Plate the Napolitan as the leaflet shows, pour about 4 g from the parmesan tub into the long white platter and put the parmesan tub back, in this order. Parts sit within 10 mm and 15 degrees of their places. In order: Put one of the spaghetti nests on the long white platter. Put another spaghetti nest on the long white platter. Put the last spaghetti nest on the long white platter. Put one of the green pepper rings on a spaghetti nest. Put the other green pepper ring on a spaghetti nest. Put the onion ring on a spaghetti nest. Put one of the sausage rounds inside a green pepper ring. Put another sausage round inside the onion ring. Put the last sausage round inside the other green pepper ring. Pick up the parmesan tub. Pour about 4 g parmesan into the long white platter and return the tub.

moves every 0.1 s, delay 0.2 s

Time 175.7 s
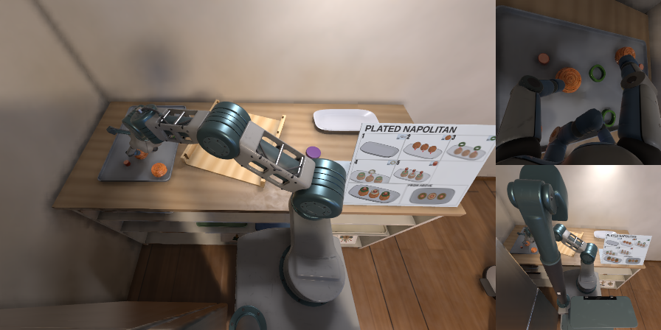C558 R400662374462586535568500573071t500455657i600500655m500545658r524500599e487585324 E500558

hold
hold
hold
R494483500
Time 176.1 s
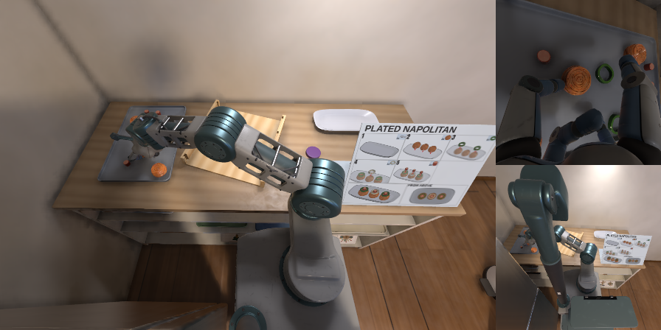C558 R400667374462586535568500573071t500455657i600500655m500545658r524500599e486586324 E500558

R488468500
R482471500501499501500
R479484500e484506499
R483492500
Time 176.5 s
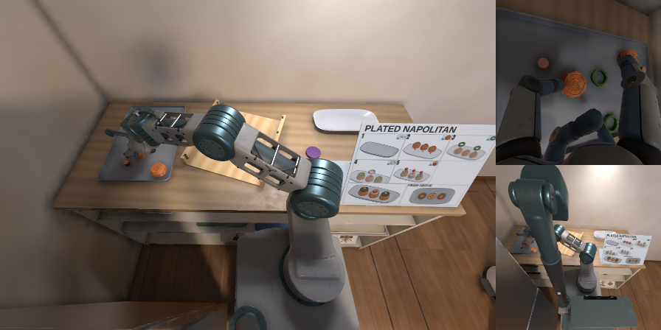C558 R396658374461585535568500573071t500455657i600500655m500545658r524500599e484584324 E500558

R490496499
R496497500500500500500
hold
hold
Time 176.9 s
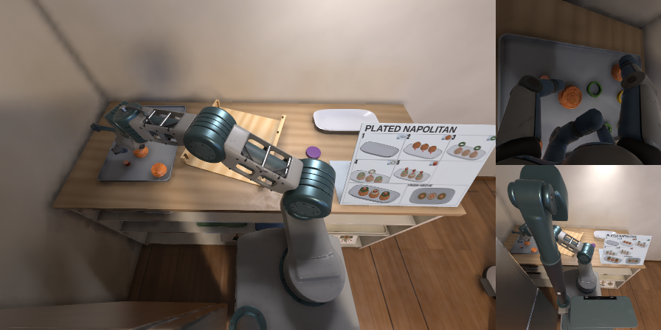C558 R390655374461585535567500574071t500455657i600500655m500545658r524500599e480586323 E500558

hold
R500510500
R500520500
R500523501
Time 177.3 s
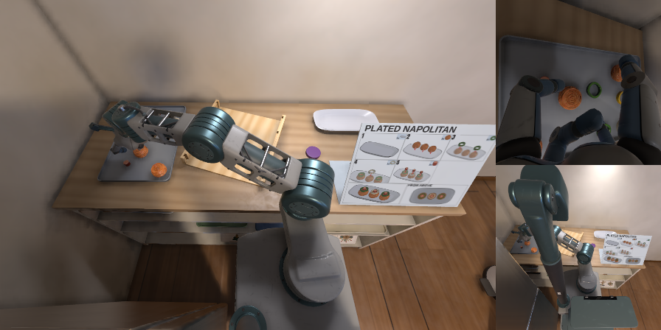C558 R390656374461585535567500574071t500455657i600500655m500545658r524500599e480586323 E500558

R500520500
R500515500
R500511500
hold
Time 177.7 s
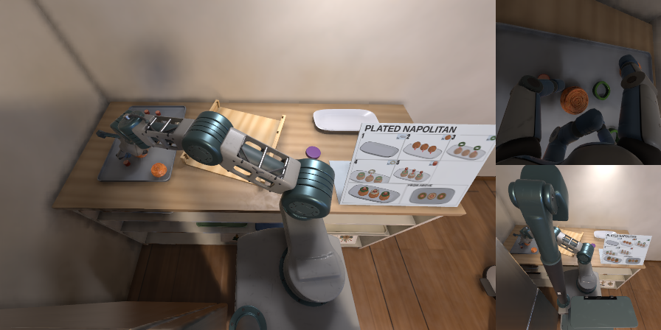C558 R390665374461585535567500574071t500455657i600500655m500545658r524500599e479590324 E500558

R500502500
hold
hold
Rt500511500m500488500
Rt500515500m500489500
